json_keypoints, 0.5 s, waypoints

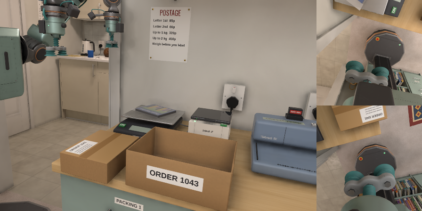R 457 -33 312, 0 0 -100, 0 -100 0, 40. L 449 296 334, 0 0 -100, 0 -100 0, 40. Camera 985 -617 367, -32 91 -25, 94 34 5
{"right": {"points": [457.2, -32.6, 431.7, 457.2, -2.6, 311.7, 457.3, -62.6, 311.7]}, "left": {"points": [448.9, 295.8, 453.7, 448.9, 265.7, 333.7, 448.9, 325.7, 333.7]}}

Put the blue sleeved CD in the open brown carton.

{"right": {"points": [457.5, -32.9, 431.4, 457.5, -3.0, 311.4, 457.6, -63.0, 311.4]}, "left": {"points": [465.7, 298.9, 433.3, 467.3, 270.1, 313.0, 465.7, 330.1, 313.6]}}
